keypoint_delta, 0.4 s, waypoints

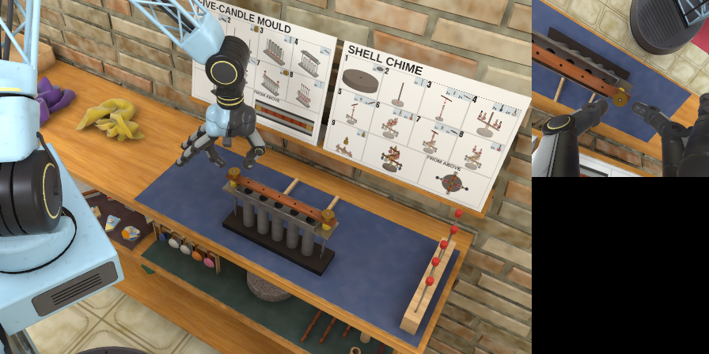R -67 849 928, 1 100 1, -100 1 10, 39, tips 0 -33 176, 30 125 157, 0 30 178, -30 124 158. Camera 1078, 1 70 72, 100 -1 0

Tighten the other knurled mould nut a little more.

R500505500505499501495499498t500500500i500500500m500501500r500500500
